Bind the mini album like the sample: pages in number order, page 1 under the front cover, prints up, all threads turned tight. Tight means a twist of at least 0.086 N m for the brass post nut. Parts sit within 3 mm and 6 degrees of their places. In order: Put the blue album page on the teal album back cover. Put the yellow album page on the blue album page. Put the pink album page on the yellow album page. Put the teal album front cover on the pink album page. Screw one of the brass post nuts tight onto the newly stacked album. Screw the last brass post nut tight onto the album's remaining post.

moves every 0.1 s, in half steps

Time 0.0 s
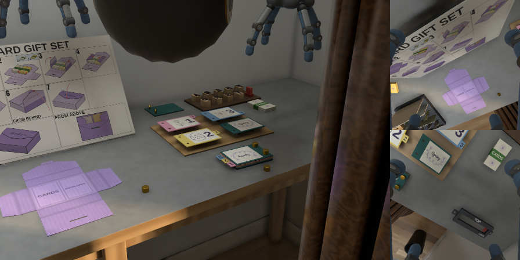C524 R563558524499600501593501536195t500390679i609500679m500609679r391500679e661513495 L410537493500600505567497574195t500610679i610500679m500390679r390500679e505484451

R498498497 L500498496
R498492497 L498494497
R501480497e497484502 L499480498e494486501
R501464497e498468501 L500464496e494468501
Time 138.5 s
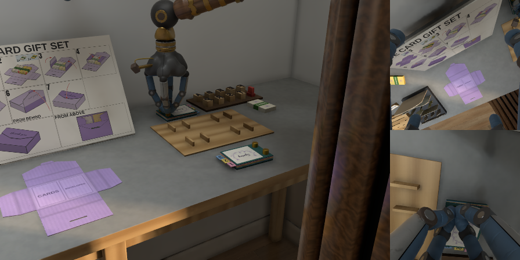C524 R478608540500600500518500598000t500492680i510501680m500509680r490501680e572503509 L410517493500600505567497574195t500610679i610500679m500390679r390500679e506463451

R501514497500600500500t500529479i458499466m500458466r541499467
R501516497500598500500i458499467r540499468
R501518497500598500500
R501520497500598500500i457499466r541499467
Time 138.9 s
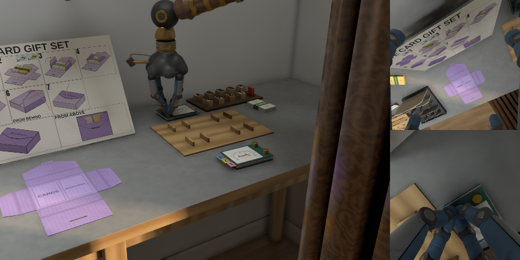C524 R478608540500600500580500561000t500492680i510501680m500509680r490501680e572502509 L410517493500600505567497574195t500610679i610500679m500390679r390500679e506464451

R501520497500598500500
R501522497500598500500
R499522498500600500500e494524494
R499522498500600500500t500529479m500457466
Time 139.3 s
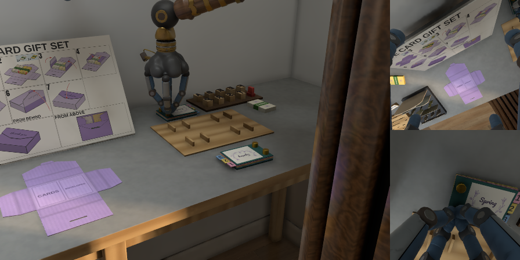C524 R478608540500600500600500491000t500493679i510501680m500509681r490501680e572503509 L410517493500600505567497574195t500610679i610500679m500390679r390500679e505464451

R499522498500598500500i457499465m500457465
R499522498502598499500
R499522498502598499500
R499522498500598500500r541499466
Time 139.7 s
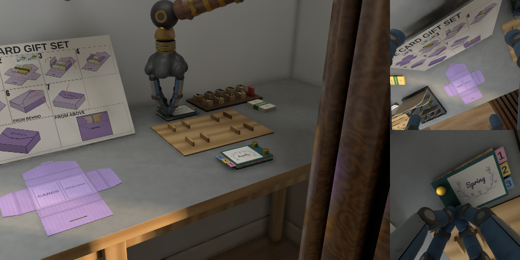C524 R478608540500600500569500428000t500493679i510501680m500509681r490501680e572503509 L410517493500600505567497574195t500610679i610500679m500390679r390500679e505464451

R499522498500600500500
R499522498500600500500t500530478i456499464m500456464r542499466
R499522498502598499500t500531477i455499462m499453463r543499464
R499522498502598499500
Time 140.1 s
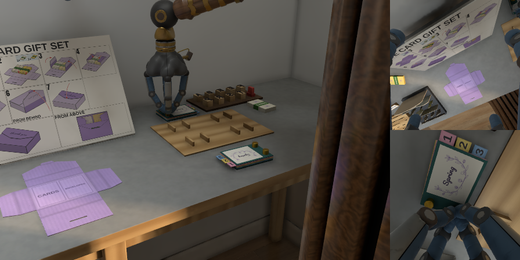C524 R478608539501600500503500400000t500492679i510500681m501509680r490501680e571503509 L410517493500600505567497574195t500610679i610500679m500390679r390500679e505464451

R500522500503600501500m499454463
R500522500501600502500
R500522500500600500500
R500522500502600499500
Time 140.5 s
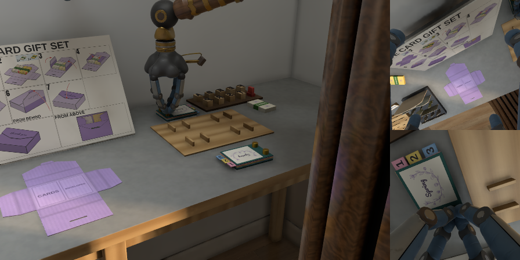C524 R478608539500600500435500424000t500492680i510500681m501508680r490501680e571503509 L410517493500600505567497574195t500610679i610500679m500390679r390500679e505464451

R502522499502598499500
R503522501502598499500
R503522501500600500500
R504522500500588500500
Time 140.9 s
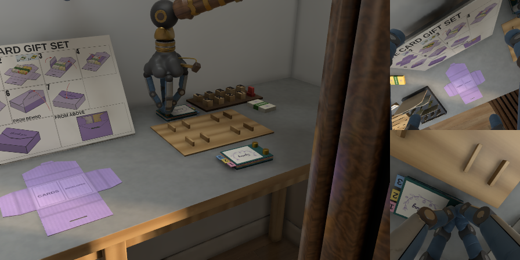C524 R478608540499600500401499485000t500492680i511499681m501508680r490501680e571502509 L409517493500600505567497574195t500610679i610500679m500390679r390500679e505464451

R504522500499552498500
R503522498501518497500
hold
hold
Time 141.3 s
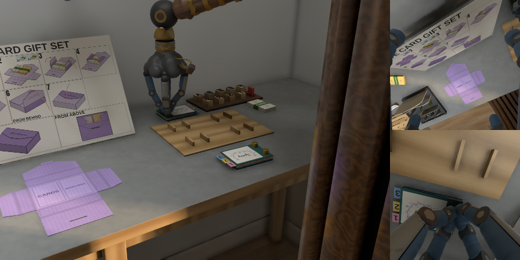C524 R478608540500600500400500499000t500492680i510499681m501508680r490501680e571502509 L409517493500600505567497574195t500610679i610500679m500390679r390500679e505464451

R505504497t500530478i456501464m499457465r541499466
R507482496502500499500t500510491i476501480m499478482r522499482
R512448488505494504500t500486497i511500497m499510495r486499499
R517416478510488508500t500470500i528500499m499530499r472500500
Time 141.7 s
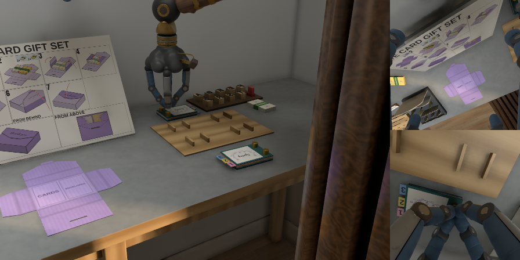C524 R479601539498600503400498496006t500485677i514499677m500511676r485499677e575498510 L409518494500600505567497574195t500610679i610500679m500390679r390500679e506464451

R527408467516482511500t500473501i526501500m500527502r473500501e572440515
R531416458520476514500t500481501i521501501m500524502r480500501e589482512
R531426458522474513500m500511500e597532506
R529436466522476513500i504500501m500505500e583540501
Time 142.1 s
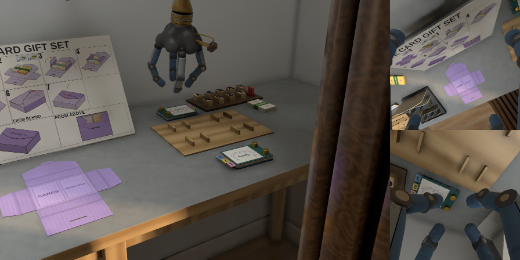C524 R486583531486597517403490477059t500460678i539500678m500539678r461500679e595492513 L410517493500600505567497574195t500610679i610500679m500390679r390500679e506463451

R520452476515482510500e556520499
R512468481510488505500e529506498
R506484487
hold
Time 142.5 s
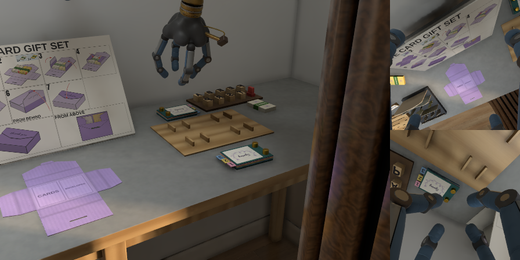C524 R488577529481595523406488469060t500460678i540500679m500540679r460500679e605493513 L409517493500600505567497574195t500610679i610500679m500390679r390500679e506463451

hold
R498500497500500500500
R499500498502498499500t500502500i496500500m500497500r502500500
R497504499501484495500t500507500i491500500m500491500r508500500
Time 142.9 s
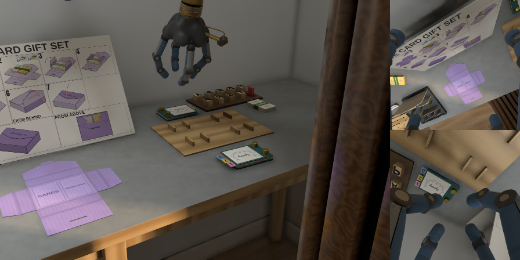C524 R488578529481596523406489467058t500461678i538500679m500538679r461500679e605493513 L410517494500600505567497574195t500610679i610500679m500390679r390500679e506463451

R495510503503468489500t500511501i487500500m500488500r512500501
R489518509504450484500t500511501i487500500m500487500r512500500
R486522511505432481500t500512500i493500499m500489499r512500499
R485524514504424479500t500506499i493500499m500494499r507500499e456480501
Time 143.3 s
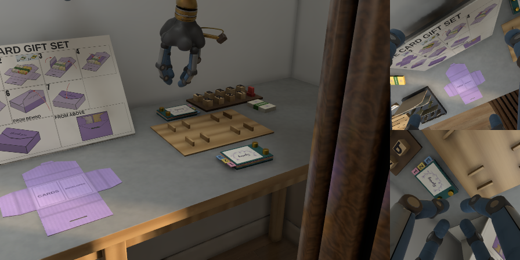C524 R486582531485597517428501431029t500476679i525500679m500524679r475500679e600492513 L409517493500600505567497574195t500610679i610500679m500390679r390500679e506463451

R486526516504422479500t500502499i497500499m500498499r502500499
R485522514502422480500t500504498i491500497m500493497r506500497
R486522511501422483500t500501500i499500500m500499500r501500500
R487524513501422486500t500503499i495500498m500495498r505500498
